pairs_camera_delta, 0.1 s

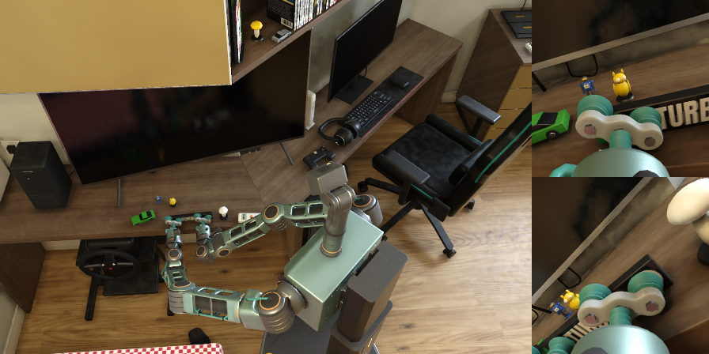R -273 171 2078, -16 -76 63, 86 20 46, 40. L -398 181 2067, -15 -78 61, 86 21 47, 40. Camera 2515, 0 -63 -78

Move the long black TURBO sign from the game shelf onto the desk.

R: position x=+2 y=+10 z=-10 rotation rx=+0.0 ry=-1.6 rz=-2.0 | L: position x=+2 y=+10 z=-10 rotation rx=-0.1 ry=+0.0 rz=+0.0
